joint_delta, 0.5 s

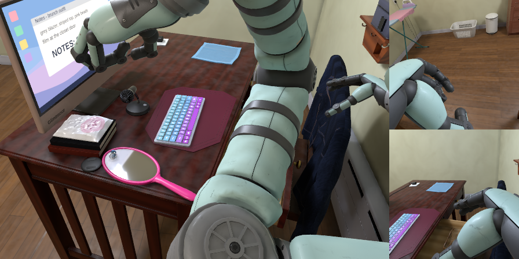R joints 77 34 -30 131 71 -114 147, 501 25 392, 24 77 -59, 97 -23 9, 81, tips 13 -10 103, 18 89 104, 3 90 105. L joints 120 8 28 125 2 134 136, 267 369 557, 43 25 -87, 58 -82 5, 16, tips 13 -19 90, 14 -59 90, 5 -37 61. Torso joints 139. Camera -53 237 718, 78 10 -62, 13 -99 1

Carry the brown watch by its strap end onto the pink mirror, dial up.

L460505419412280538521502t501501501i500498502m500500502
